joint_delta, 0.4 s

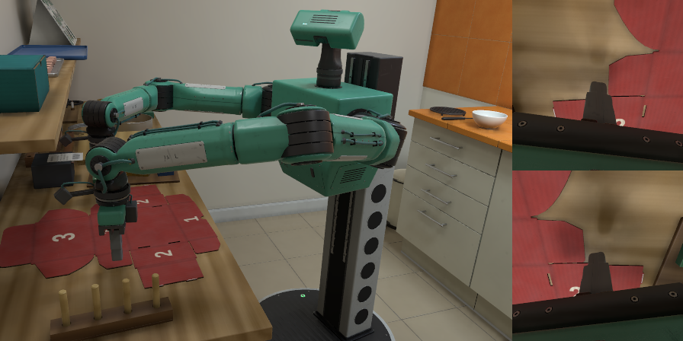R joints 93 33 -89 83 -88 91 -131, 675 -181 43, 1 1 -100, 2 -100 -1, 0. L joints 107 25 -116 67 112 -79 17, 737 197 45, 0 0 -100, -33 -94 0, 0. Torso joints 524. Base. Camera 916 1039 538, -48 -80 -34, -86 50 4

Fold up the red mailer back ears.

R483499494487489485481500 L482504497502488512509500 B500500500
